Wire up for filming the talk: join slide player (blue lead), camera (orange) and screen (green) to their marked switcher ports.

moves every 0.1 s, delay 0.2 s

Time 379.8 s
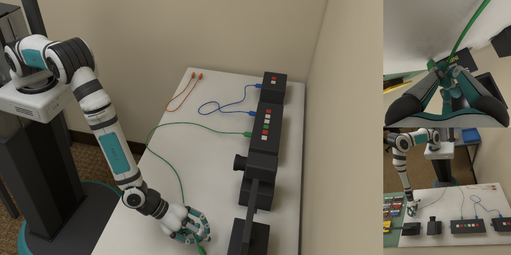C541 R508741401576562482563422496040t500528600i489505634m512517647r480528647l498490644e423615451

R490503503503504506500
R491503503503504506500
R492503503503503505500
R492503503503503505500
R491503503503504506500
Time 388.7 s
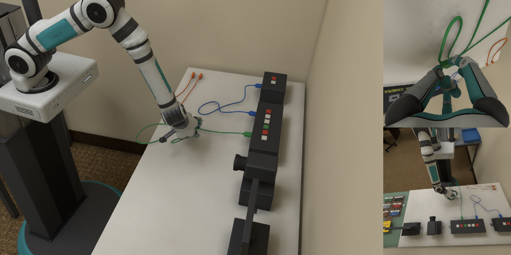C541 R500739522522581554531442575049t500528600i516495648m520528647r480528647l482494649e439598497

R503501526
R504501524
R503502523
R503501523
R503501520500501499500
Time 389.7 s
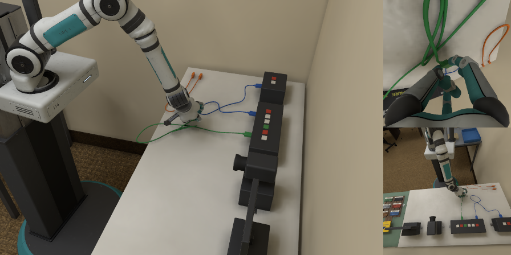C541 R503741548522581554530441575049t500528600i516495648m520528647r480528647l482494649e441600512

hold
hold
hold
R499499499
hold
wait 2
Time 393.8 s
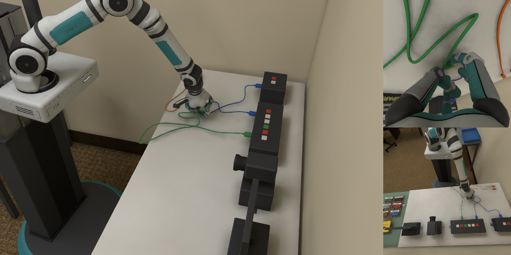C541 R511745561515595526545470584049t500528600i523492647m520528647r480528647l477493647e442604530

hold
hold
R499499498
R499500498
hold
hold
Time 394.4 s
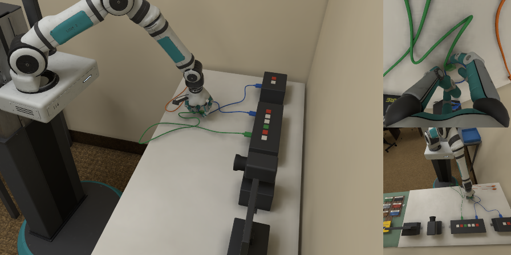C541 R511745561512597521550476583049t500528600i523492647m520528647r480528647l477493647e441604531

hold
hold
Ri490503500l510503500
Ri489504500l511504500
Ri489504500l511504500
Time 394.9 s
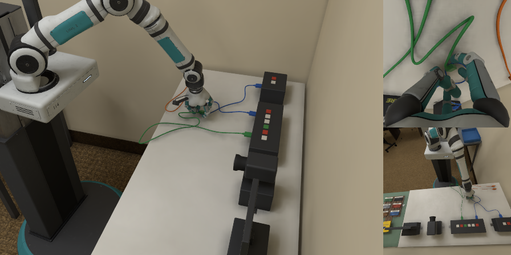C541 R511746561512597521550476583049t500528600i523492647m520528647r480528647l477493647e441605531

Ri489504498l511504498
hold
hold
Ri492502496l507501497
Ri489502494l510501495
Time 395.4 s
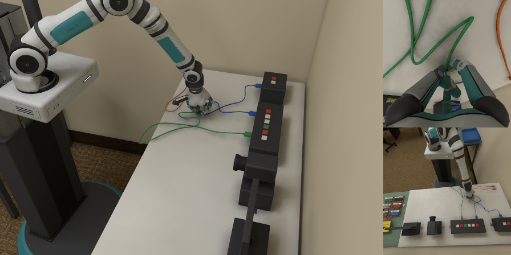C541 R511746561512597521550476583049t500528600i510497647m520528647r480528647l490498647e441605531

Ri486502492l513501492
Ri484502490l515501490
Ri482503488l517501488
Ri480503487l519501487
hold
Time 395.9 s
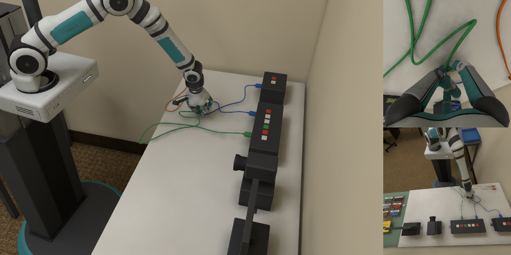C541 R511746561512597521550476583049t500528600i508498646m520528647r480528647l491498646e441605531

R498498500
R498494499503500498500
R498490498507500496500
R498489495509502495500
R498490494509503495500
R498491494509504494500
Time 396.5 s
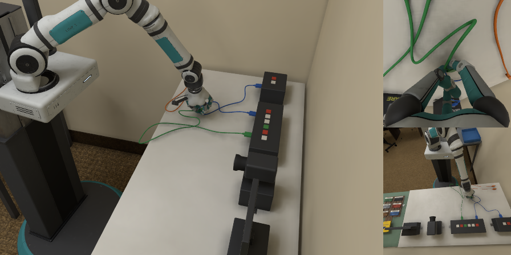C541 R511744560515596525549471582049t500528600i508498646m520528647r480528647l491498646e441603530

R497493494509504494500
R497494494508504495500
R498495495506503496500
hold
R499498499
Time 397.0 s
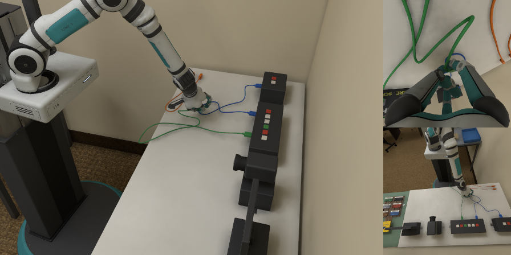C541 R510740558526588539551453572049t500528600i508498646m520528647r480528647l491498646e439598524

hold
hold
R504497490502504498500
R510495480504508497500
R516492469506512495500
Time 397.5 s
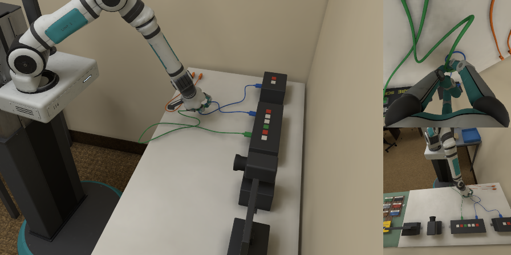C541 R510739557529587541551450570049t500528600i508498646m520528647r480528647l491498646e439598523

R519491460506515493500
R516492452506516493500
R510494448505516495500
R502496444502515496500
R496498441501513498500
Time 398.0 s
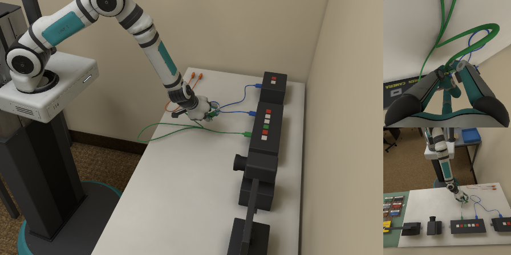C541 R520735536548579540561438550049t500528600i508498646m520528647r480528647l491498646e440597513

R493499440501513499500
R493499440501513499500
R494499441500513498500
R493499441500513498500
R493500441500513499500
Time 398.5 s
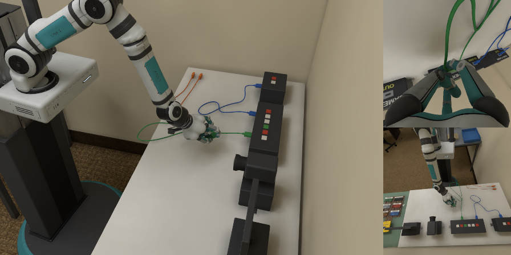C541 R518735504559576528569435532049t500528600i508498646m520528647r480528647l491498646e437596497

R493500442500513499500
R492500443500513500500
R491500444500513500500
R491500446499512500500
R491501447499512500500
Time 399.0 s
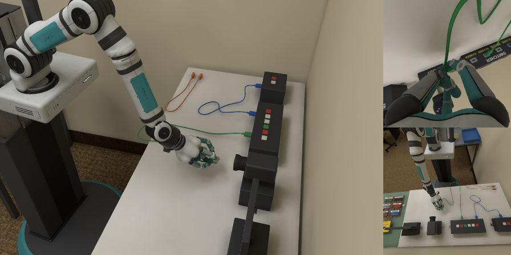C541 R515735472565575513573434514049t500528600i508498646m520528647r480528647l491498646e433597483

R491501447500512501500
R491501447500511501500
R491500447499511501500
R490501448499512501500
R491501448500512500500
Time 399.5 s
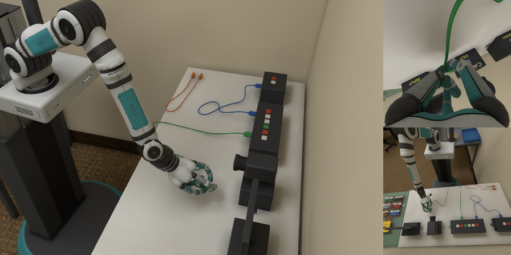C541 R510736442565576499576435498049t500528600i508498646m520528647r480528647l491498646e429599471

R492501449499512500500
R495503453498511501500
R499505457497510502500
R504507463495510503500
R508507469494509503500
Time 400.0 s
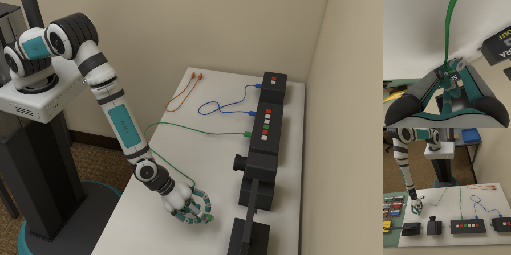C541 R507738414563576484574435483049t500528600i508498646m520528647r480528647l491498646e425604461

R513507478495506502500
R516505485497503501500
R516503490
R513501494
R507500498
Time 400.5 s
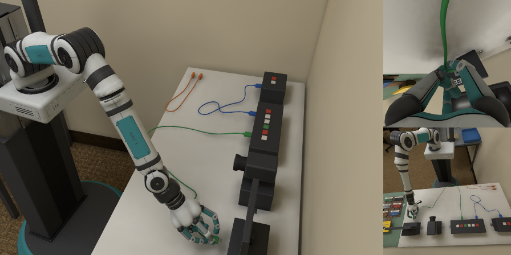C541 R513742400557577472575437479049t500528600i508498646m520528647r480528647l491498646e428613458

hold
R499499500
hold
R499498500
R500495500500501499500
R501493499501501499500
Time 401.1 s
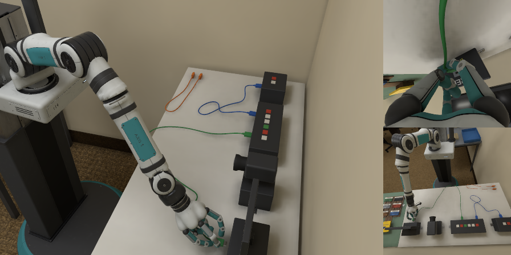C541 R516743399557577472575437479049t500528600i508498646m520528647r480528647l491498646e430616458

R502494499501500499500
R502497499
R503499500
R503499500
R502499499
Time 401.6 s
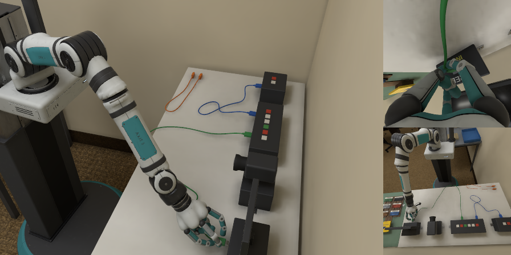C541 R517741398558577472574436478049t500528600i508498646m520528647r480528647l491498646e429615458

R502499499
R503498499
R504498500
hold
R502499500
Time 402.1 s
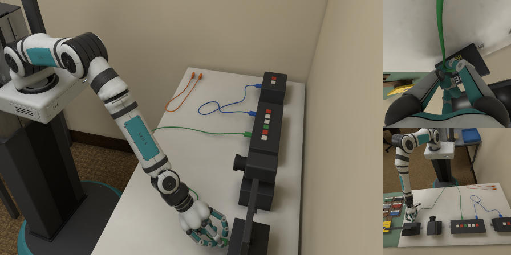C541 R518741398558577472574436478049t500528600i508496646m520528647r480528647l491497646e430616458

hold
hold
hold
R502499501500500496500
R502499501499500494500
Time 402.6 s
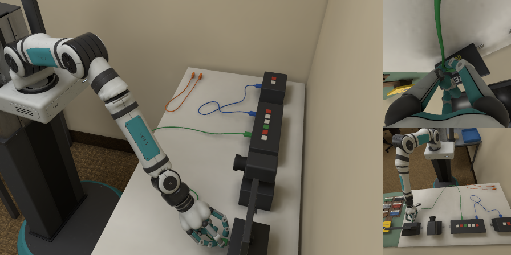C541 R519741398558577472574437478049t500528600i507496646m520528647r480528647l491496646e430616458

R502498500497500493500
R503498500497500492500
R503498499498500491500
R505497498498499490500
R507496497499499488500
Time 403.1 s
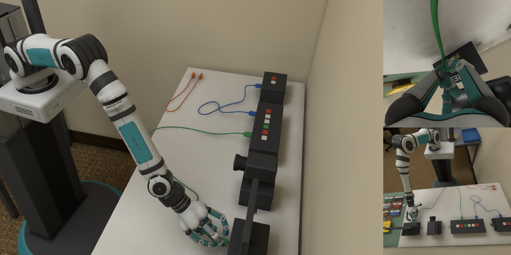C541 R519741398565570470567428480049t500528600i507495646m520528647r480528647l491495647e430617458

R507495497500499488500i498506498l505506498
R507495498i498512497l508511496
R506496498499500497500i498517496l512515494
Ri497520495l513518492
Ri495521493l515518489
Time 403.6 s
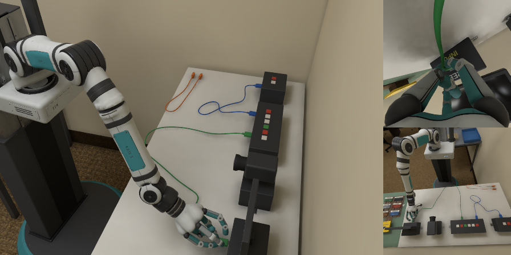C541 R520741398575560471556420480049t500528600i507494646m520528647r480528647l491495648e429620455

Ri492519492l515516486
hold
Ri499488502l495488501
R510494498i501480504
Ri504478504l499492501
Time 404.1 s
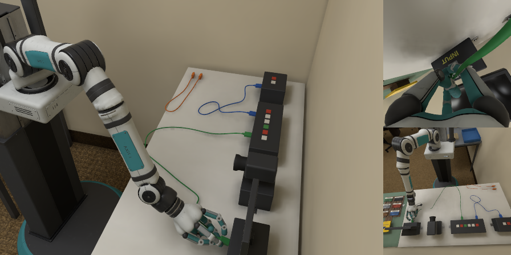C541 R519741398575559470556420480049t500528600i505507643m520528647r480528647l496507644e429620455

Ri504487502l502504500
Ri503501501l503512500
R500498500i500511499l503518499
R496501501500500500500i498514498l504521496
R493503502501500501500i498510498l504521494
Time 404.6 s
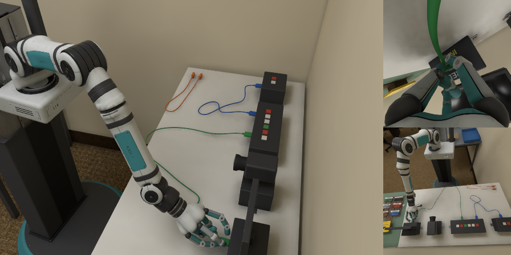C541 R521740397575559470556419480049t500528600i508485648m520528647r480528647l494493647e429620455

R495501501l503518492
Rl499509495
R500496501l496498499
Rl496490500
Ri511496501l489496501
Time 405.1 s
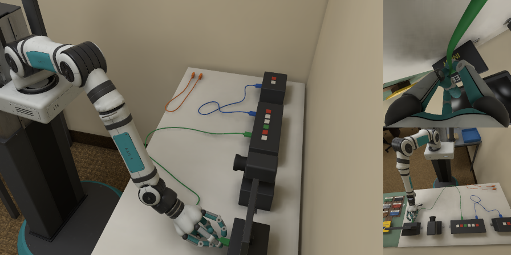C541 R519743398574560471557420479049t500528600i507498646m520528647r480528647l492506645e429620455

Rl487501500
Ri511496501l486499501
Ri508498501l493495501
Ri505499500l498493501
Rl501495501
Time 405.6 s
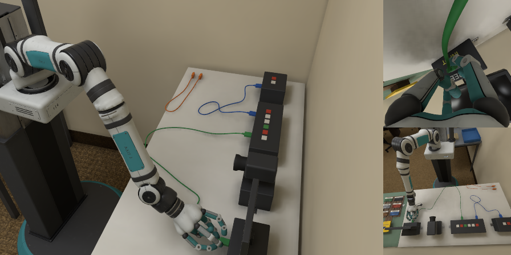C541 R519742398575560471556420480049t500528600i517494646m520528647r480528647l478501646e429620455

Rl502497501
Rl501498500
hold
hold
hold
hold
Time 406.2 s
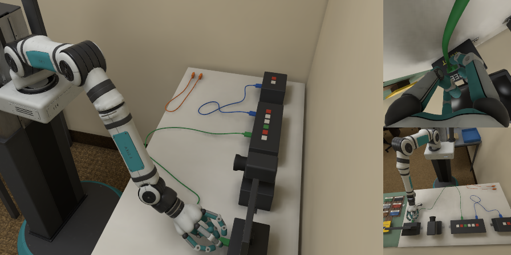C541 R519742398574560471556420480049t500528600i521493646m520528647r480528647l479494647e429620455

hold
R500496500500497500500
R501494499501494501500
R501493499502494501500
R501494499502494501500
R500496500
hold
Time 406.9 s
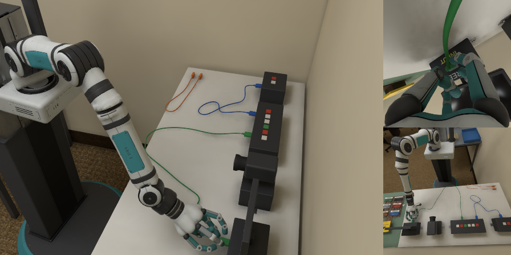C541 R519740398576561476558421482049t500528600i521493646m520528647r480528647l479493646e428620454

hold
hold
hold
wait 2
R499499501
hold
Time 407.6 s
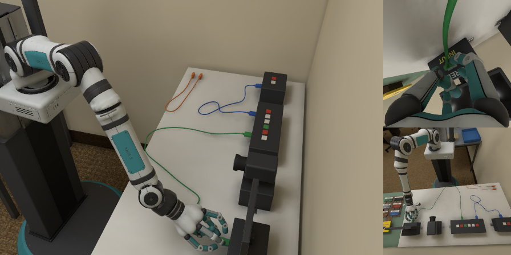C541 R520740398576562479559421483049t500528600i521493646m520528647r480528647l479493646e427619453

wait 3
Ri489504500l512503500
hold
Ri489504499l511504499
Ri491503498l509503498
Rl508503498
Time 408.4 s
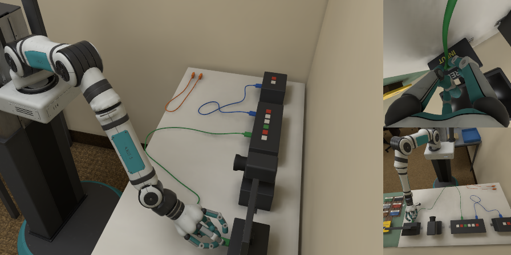C541 R520739398576562479559421483049t500528600i513496647m520528647r480528647l487496647e427619453

Ri494501498l513504495
Ri490502496l517506492
Ri487502493l520507488
Ri483502490l520507486
Ri479502487l518506488
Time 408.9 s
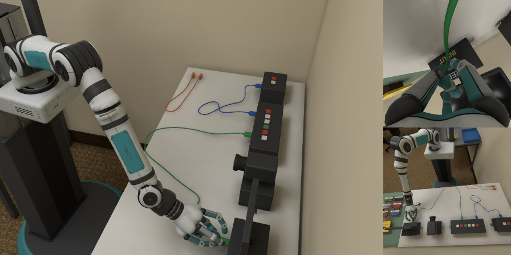C541 R519740398576562479560421483049t500528600i510498648m520528647r480528647l491497649e427619453

Ri477502485l516505489
hold
hold
R503499501500499499500
R504499501499499498500
R506499500
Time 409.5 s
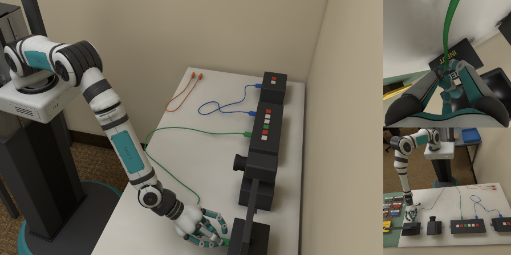C541 R519740398576562479560421483049t500528600i507498647m520528647r480528647l489498649e427619453

R508499500499499497500
R509498499499499496500
R509496498499500496500i502505500
R511496497499500496500i503509500
R512496497499499496500i504513499
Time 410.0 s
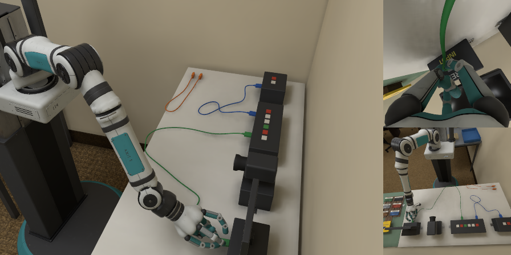C541 R520740398578559479557420484049t500528600i505494645m520528647r480528647l488495649e427621453

R513496497499499496500i502518499
Ri500520498
Ri498520498
R514495497
hold
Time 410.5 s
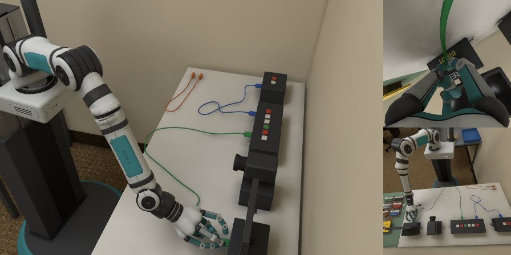C541 R520741398579557478555418484049t500528600i507494645m520528647r480528647l489495649e427623452

hold
R514493496
R514492496
hold
R513493497
R509495498499500498500
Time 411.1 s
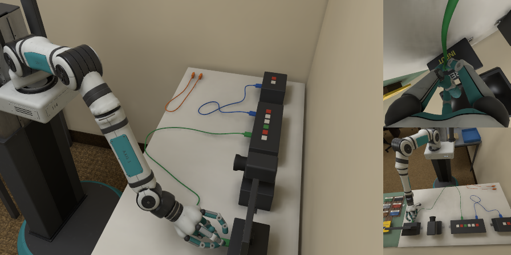C541 R520740398579558479555418484049t500528600i506495646m520528647r480528647l488495649e427622453

R505496499499500500500
R503497499500499501500
R501496500500499502500i500501499l517505490
R501496500500500501500i499499498l514503492
R501496502500500500500i498497497l511502494
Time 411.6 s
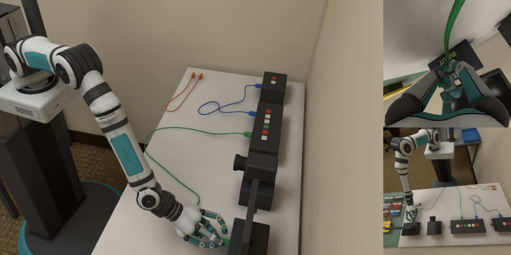C541 R519741398577560479558420484049t500528600i507500646m520528647r480528647l489499649e427621453

R500497502500500500500i495497495l508503495
Ri492498494l507502495
Ri489499494
hold
Ri508498501m494491500l492497501
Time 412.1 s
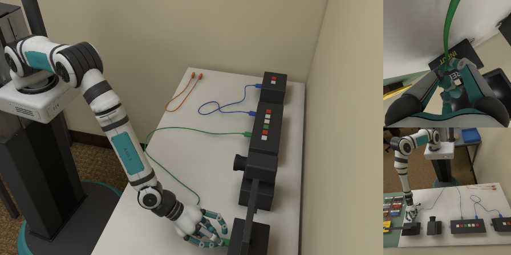C541 R519740398576561479559421484049t500528600i508496645m520528647r480528647l490496648e427620453

Ri512497501m492489500l489496501
Ri512497500l489496500
Ri511497500
Ri505499501l498500499
Ri501500502l501501499
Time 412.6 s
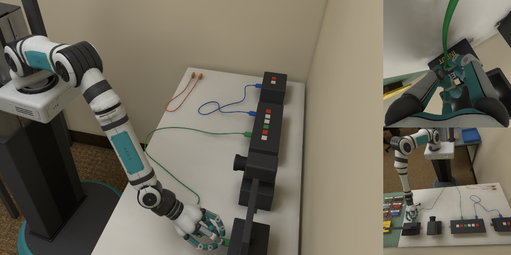C541 R519740398577561479559421484041t500528600i517493645m513518647r480528647l480493648e427620453

Ri499501502l502501499
hold
hold
hold
R491493503
R484486508
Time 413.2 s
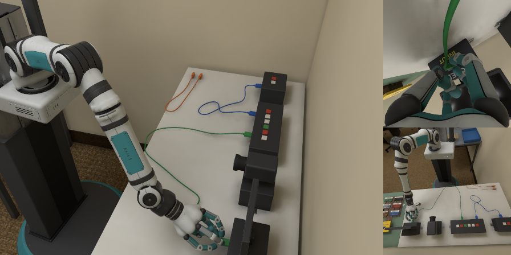C541 R519740398577561479559421484040t500528600i520493647m512517647r480528647l480493647e427620453

R481481519500497500500
R483482532500494501500
R489487545500492502500
R496493554501489502500
R500495558501488502500
